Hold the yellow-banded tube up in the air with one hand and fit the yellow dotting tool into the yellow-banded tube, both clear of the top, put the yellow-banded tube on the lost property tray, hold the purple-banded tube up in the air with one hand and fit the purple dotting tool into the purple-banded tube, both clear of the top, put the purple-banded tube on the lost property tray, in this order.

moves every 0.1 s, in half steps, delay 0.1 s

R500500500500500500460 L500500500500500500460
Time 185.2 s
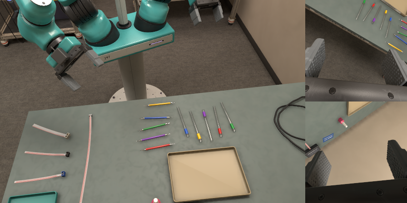C553 R450611355566558453575443535094 L549622437528559424411486457094

R503504500500498500460 L499502496500500500460
R507508505499494501460 L499506490500500500460
R515516508497488506460 L498510477503502500460
R522524512495482510467 L496516463506504500465
R530534516492476512500 L494524446508506500500
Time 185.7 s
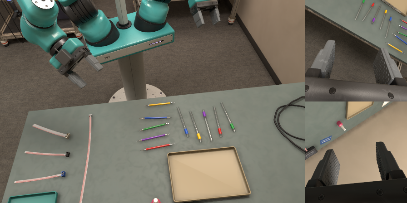C553 R453615357568560458574447543053 L549625432527561425410487458055

R536540519491472514500 L490528433510506499500
R541544522491468517500 L491532419511506501500
R543544523491466517500 L490534412511508501500
R543542523492468515500 L489536407511508501500
R543542523492468515500 L489534407511508501500
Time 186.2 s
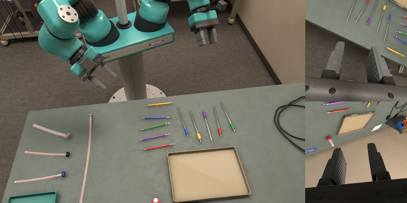C553 R464626363569567472564463567038 L546634410522569431408492463038

R544544525491468517500 L490534406511508501500
R544546525491468517500 L490534403510508499500
R543544523491468517500 L490532406508508500500
R543544523491468517500 L492532408510508502500
R543544523491468517500 L492532408511508501500
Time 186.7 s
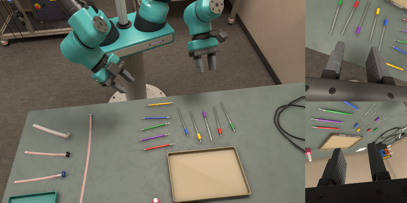C553 R476639369563576486545478587038 L543643384517576437405495468038

R540544520492468515500 L490532406511508501500
R537542520491468514500 L492534410511508501500
R536542522489468515500 L492538410511508501500
R533542519491468517500 L492540410511510501500
R532542517491468517500 L492544410513510499500
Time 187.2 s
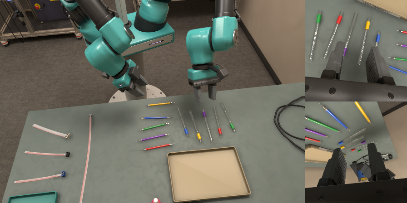C553 R487651375553585498517492598038 L540654358512583446403498476038

R529544517492468515500 L491546419511510501500
R528546515492468515500 L492548429510508502500
R526554514491474514500 L494550443507504499500
R526562514494482511500 L495546462
R519556509497490506500 L498536477500502500500
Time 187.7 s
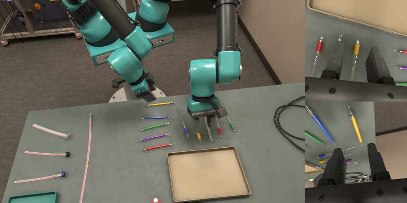C553 R495665379541591504492499600038 L538667341509588453402500481038

R510538505499496501500 L500524492
R501520501 L501512499
L500506500
hold
hold
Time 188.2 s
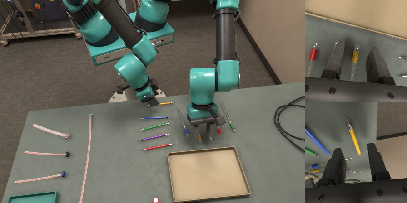C553 R496671380540592504490500600038 L538671340509587452402500482038

L500500500500500500489
L500502500500498500500
L500506500
L499510499500498500500
L499512499500498500500
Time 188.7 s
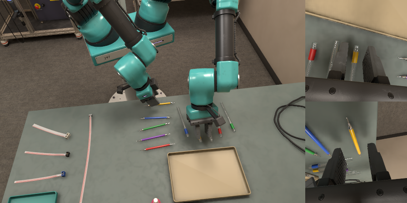C553 R496671380540591504490500600038 L538672339509588453402500481027

L497510500500498500500
L500510500500498500500
L500512500500498500500
L499512499
L499510499
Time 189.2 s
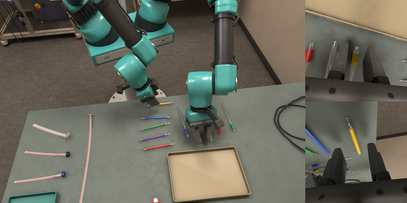C553 R496671380540591504490500600038 L538675339510587453402500479027

L500510500
L500510500
L500508500
L500508500
L500508500
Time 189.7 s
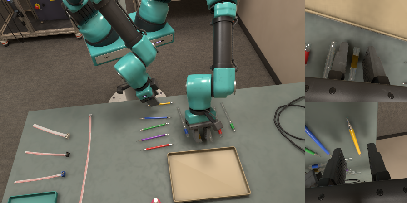C553 R496671380540591504490500600038 L537678339510587453402500479027

L500508500
L500508500
L500508500
L500508500
L500500500
hold
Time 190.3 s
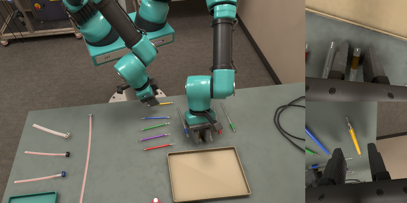C553 R496671380540591504490500600038 L537679339510588453402500479027

hold
hold
hold
hold
L500500500500500500473
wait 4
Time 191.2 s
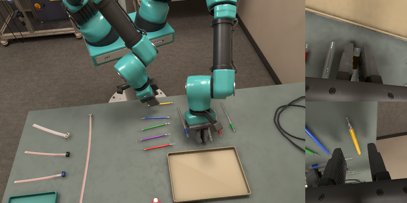C553 R496671380540591504490500600038 L537679339510588453402500479010

hold
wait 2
R500502500500500500486
R500506500
R500510500500498500500
R499510499
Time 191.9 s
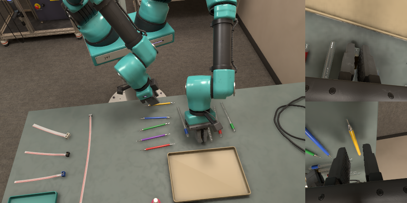C553 R496672380540592504490500599024 L537679339510588453402500479010

R499510499
R499510501
R499510501500498500500
R499512499
R499512499
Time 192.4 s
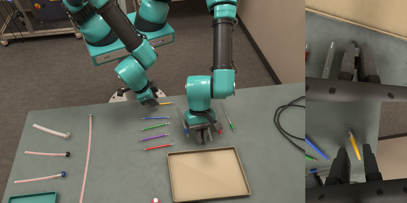C553 R496675379540591505488500599024 L537679339510587453402500479010

R500510500
R500510500
R500510500
R500510500
R500510500
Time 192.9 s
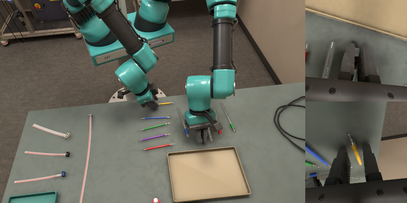C553 R496678379540591505488500599023 L537679339510588453402500479010

R500508500
R500500500
hold
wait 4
R501500501500498500476
hold
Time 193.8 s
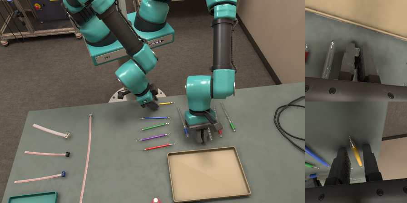C553 R496678379540592505488500599023 L537679339510587453402500479010

R500500500
hold
hold
hold
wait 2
R499490499 L500490500
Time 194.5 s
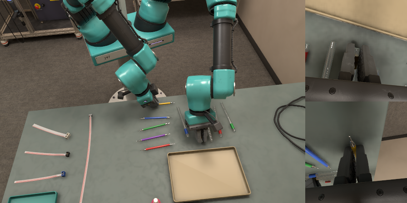C553 R496678379540592505488500599006 L537679339510587453402500479010

R495478494 L497478500499502499500
R485460484 L493468498495506494500
R476448471499500501500 L492464497492510488500
R462440456498496507500 L492470497490516483500
R452436441497492511500 L492478497488520478500
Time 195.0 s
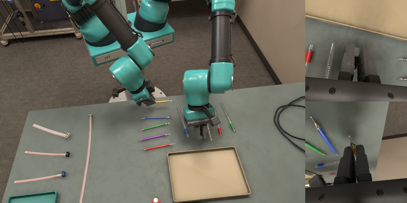C553 R490666373538592505486501599006 L536671339513584447401507487010

R444434432495490513500 L492482497488522475500
R444436429494488517500 L492486497490524474500
R444440427493488520500 L490490498488526475500
R447444427494488517500 L490490498490526477500
R447446424494488517500 L492492497491528478500
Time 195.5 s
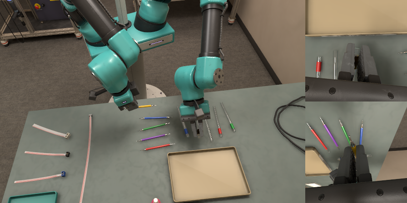C553 R475649354524597503476503597006 L534668338517573434405529508010

R449444420493486520500 L490490495491528478500
R454442417493486520500 L490492498491528478500
R459444416492486521500 L489492499492530480500
R465444413490484522500 L490494498494532481500
R470446411489482524500 L487494498494530481500
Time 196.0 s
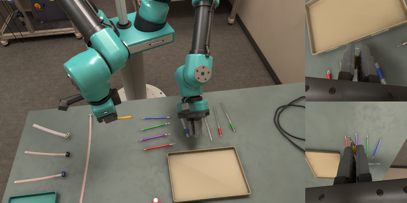C553 R462633331505600498462504592006 L531665337510565425418548531010

R480448413489480526500 L486496499495532480500
R491454419490480528500 L487494498497532481500
R505466434490482525500 L489496499499532482500
R511478450492484521500 L486496499498532480500
R517492471494490514500 L486496499498530480500
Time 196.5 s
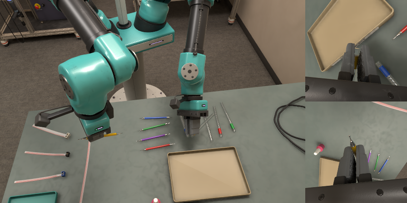C553 R460621311482598488446500584006 L527664337496562422444564553010

R518504487 L484496501500528479500
R513504496499498501500 L487496501500530479500
L486498499500530479500
L489498499500526479500
L487498501498524480500
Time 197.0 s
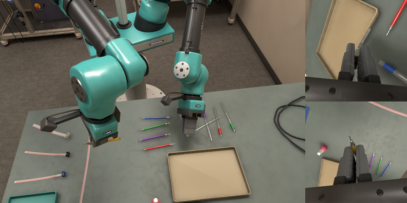C553 R462622310481597487445500583006 L523663337488563423472572563010

L487498501498526480500
L486498499497528481500
L486498499495530480500
L486498499495530480500
L486498499495530480500
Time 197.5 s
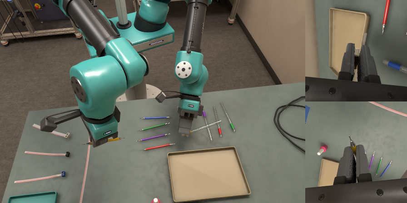C553 R462622310481597487445500583006 L519663337479564426507577564010

L484498501494530478500
L489498499497522484500
hold
L499500499499502499500
L500500500
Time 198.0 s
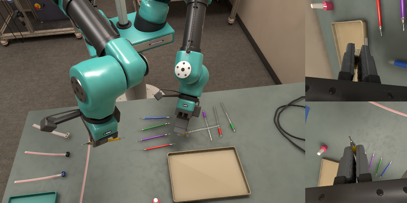C553 R462622310481597487445500583006 L517662337476564427522577560010

hold
hold
hold
L494500500498512491500
L487500501495526483500
L484498501497532479500
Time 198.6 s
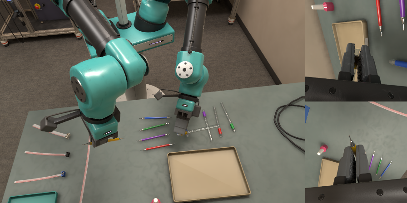C553 R462622310481597487445500583006 L516662337473564428533576556010

L484498501498530480500
L484500501498530480500
L484502501500530479500
L484500501501530477500
L486500502503528476500
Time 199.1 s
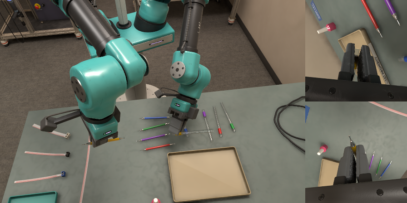C553 R462622310481597487445500583006 L512662337467569436559568543010

L489500502503528476500
L489500502504526475500
L489500502506526473500
L490502501506526473500
L490502501506524473500
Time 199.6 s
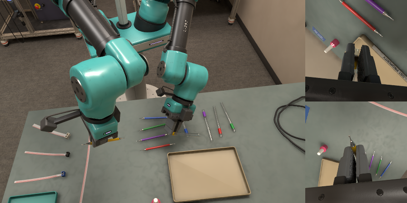C553 R462622310481597487445500583006 L509662337469580449585548524010

L490500501504524472500
L491500502504522472500
L491500502504522472500
L492498500503522470500
L492500500504522469500
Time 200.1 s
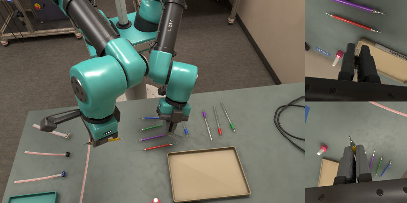C553 R462622310481597487445500583006 L506662338482589458598522504010

L492500500503520470500
L493500501501520469500
L494498500501520469500
L494498500501520469500
L494496500501520469500
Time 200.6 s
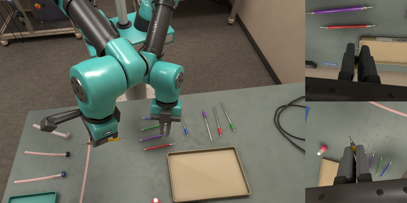C553 R462622310481597487445500583006 L504662338499592462599495487010

L493496498499520469500
L494496497499520469500
L496496498497520470500
L494494497496520469500
L493494498496518471500
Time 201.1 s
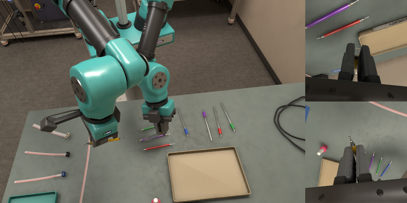C553 R462622310481597487445500583006 L502660337521588458587464467010

L493496498496516474500
L496496498495514480500
L497498497496510487500
L499498499499506493500
hold
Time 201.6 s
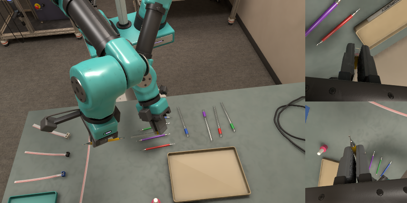C553 R462622310481597487445500583006 L501660337530583452576449459010

hold
L500500500500500500500
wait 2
R507500502499500501500
R514500504
R517506506500500503500
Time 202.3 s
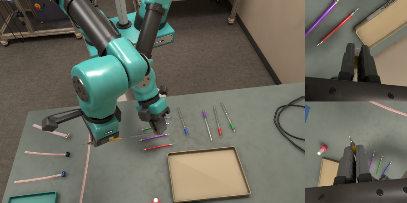C553 R464622310480597486445500583006 L501659337530583452575449458010

R517514509
R515514511
R511512509
R512512508
R514512509
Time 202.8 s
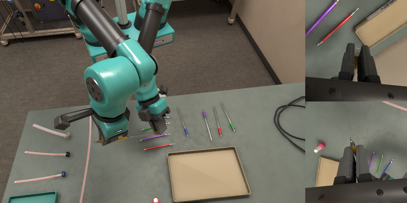C553 R468626313479597486445500583006 L501659337530583452575449458010

R515512511
R516516512
R522522515
R526524517
R527526518
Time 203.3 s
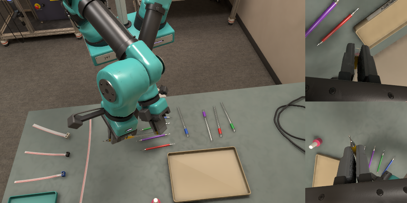C553 R473630316479597486445500583006 L501659337530583452575449458010

R527526518
R523522517
R518516514
R514514509
R511510506
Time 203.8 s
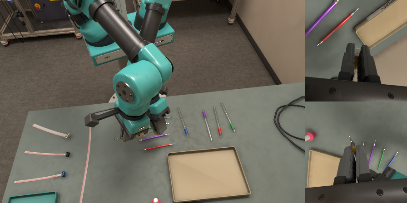C553 R479636320479597487445500583006 L501659337530583452575449458010

hold
hold
hold
R500500500500500500518
hold
hold
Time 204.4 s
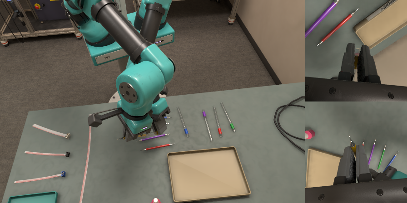C553 R480637321479597487445500583012 L501659337530583452575449458010

hold
hold
hold
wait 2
R497494497500500500514 L513502496
R493488493 L527506491501502499500
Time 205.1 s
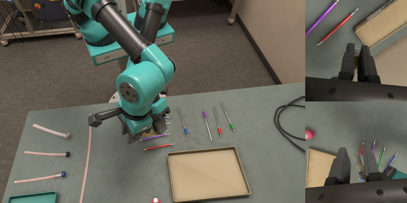C553 R479636321479597487445500583024 L501659337530583452575449458010

R487482485 L546510485506510495500
R483478478502502496500 L560510480513516491500
R484486474505506487500 L565508479518522487500
R486498475508510482500 L558506480521524484500
R490508480510512478500 L558504480521526484500
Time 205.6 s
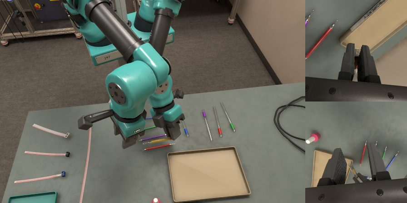C553 R476632316485598489447501585038 L516662332530585457564449443010

R494516487510514475500 L555504483521526484500
R497524500510514475500 L556504484521526484500
R498532510511514476500 L556504481521526484500
R500538524513514475500 L556504481522526483500
R503544536511514474500 L556506481522526483500
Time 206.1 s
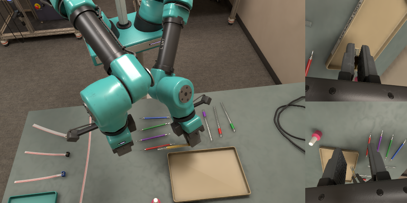C553 R474639315507600500459503591038 L531663327533588467539455420010

R505546547511514474500 L553506484521526484500
R507550556510514475500 L550506484521526484500
R507552561510514475500 L549508485521526484500
R508554566513512475500 L546510485521526484500
R508552560511510479500 L543510485521526484500
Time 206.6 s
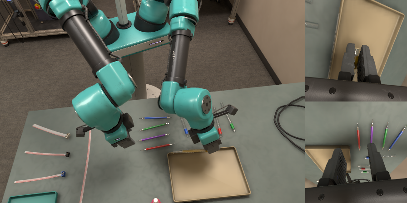C553 R476653329532594507473502596038 L546665322539589475511469406010

R507548553505508485500 L540514488521526484500
R505544541503504492500 L540522488519522485500
R501538528502502496500 L539530486516518488500
R501528516 L526532490507512493500
R501516507 L513528496
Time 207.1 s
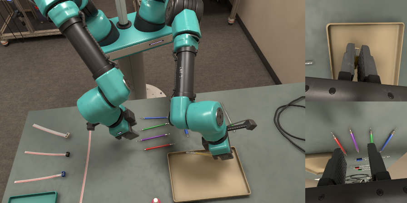C553 R478665341542590508478501598038 L557672319546587481487486402010

R500508503 L504516499
hold
hold
hold
L500502500501500499500
L500506500501498499500
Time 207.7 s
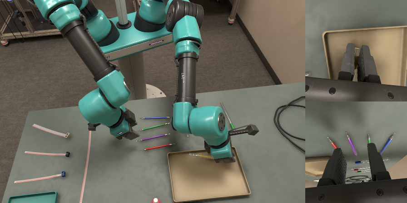C553 R478666341542590509478501598038 L558674318546587481486486402010

L500510500
L500512500
L500510500
L500508500
L500508500
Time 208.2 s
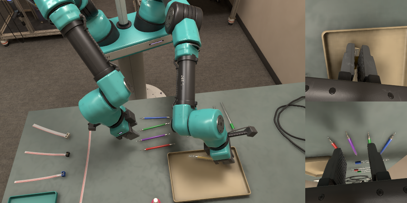C553 R478666341542590509478501598038 L558676318547586482487486402010

L500508500
L500508500
L501508501
L500500500
hold
hold
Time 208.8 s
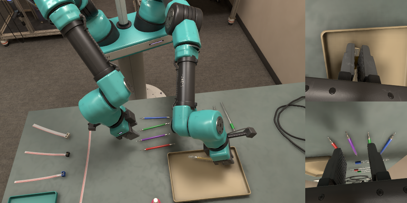C553 R478666341542590509478501598038 L558678318547586482487486402010

hold
hold
hold
L501498501
hold
L500498500
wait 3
L500500500500500500510
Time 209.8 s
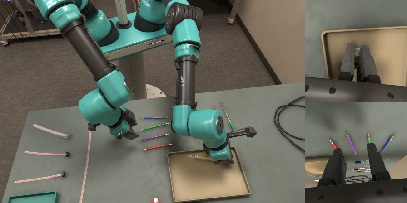C553 R478666341542590509478501598038 L558677319547586482487486402010

L500500500500500500508
hold
hold
hold
hold
L499490501
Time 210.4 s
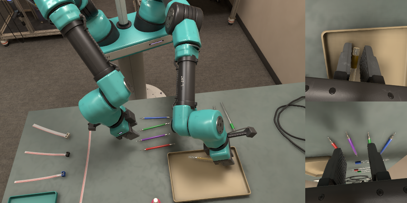C553 R478666341542590509478501598038 L558677319547586482487486402018

R501500499 L498478504
R504502499 L496462517500504500500
R506504500 L493452528501508499520
R507502502 L493454534501520499500
R510502499 L490470536504532499500
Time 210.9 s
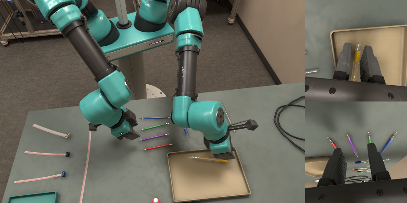C553 R479667341542590509478501598038 L556669323547586480482487402027

R511502498 L491480535504536499500
R510504499 L491486532504536499500
R510504499 L493490531504536499500
R511504498 L490492533503538497500
R511502498 L490492536503538497500
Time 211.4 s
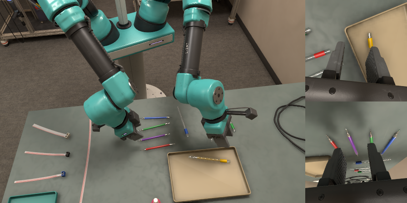C553 R481668341542590509478501598038 L554664332539586468450491414038

R513502499 L491496535504536499500
R513504499 L490498533504536499500
R513504499 L490500536504536499500
R510502499 L488500535504536499500
R511502498 L488504535503538497500
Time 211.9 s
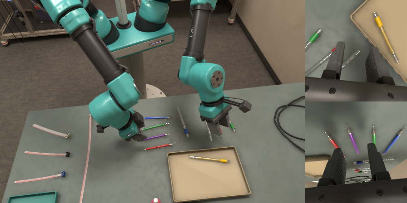C553 R485669341542590509478501598038 L551663342528587459423495436038

R511504498 L491506535503538497500
R510506499 L491508535504536499500
R510508499 L489510532504536499500
R510508499 L490512531504536499500
R507508499503500500500 L490516531504538499500
